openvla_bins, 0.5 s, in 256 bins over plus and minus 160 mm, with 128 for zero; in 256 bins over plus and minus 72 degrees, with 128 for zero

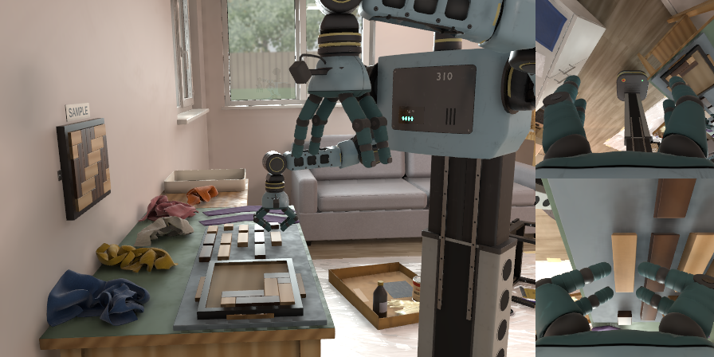R 25 169 1449, 2 98 19, -100 3 -3, 28, tips 19 -22 108, 19 22 108, -19 22 109, -19 -22 109. L 103 -39 666, 3 98 20, -66 -13 74, 112, tips 19 66 131, 19 -66 131, -19 -66 131, -19 66 131. Camera 491, -2 -98 -20

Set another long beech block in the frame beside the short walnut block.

129 146 131 129 129 128 64 128 128 128 128 128 128 128 128 128 128 128 128 128 128 128 128 128 128 255 128 128 128 128 128 128 128 128 128 128 128 128
